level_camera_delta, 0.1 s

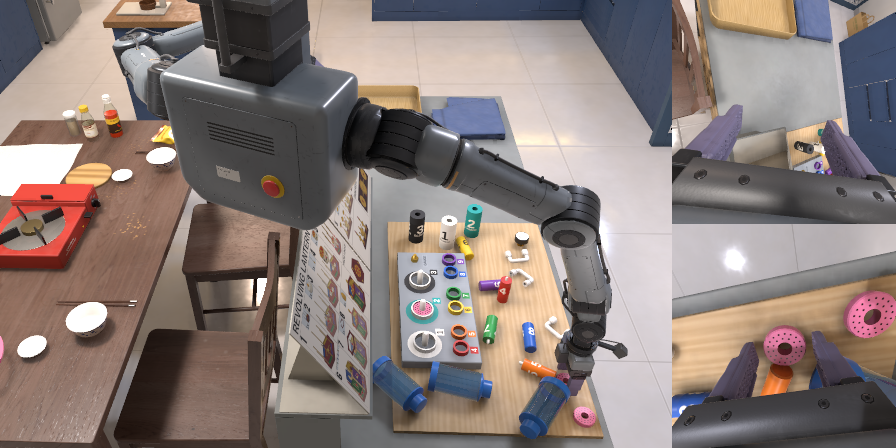R 533 1270 887, -1 100 0, -5 0 -100, 65. L -96 845 1639, 54 76 35, 83 -43 -34, 94. Base. Camera 1304, -2 65 76, 100 2 0

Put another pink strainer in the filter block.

R500503500500500500500 L500500500 B500500500
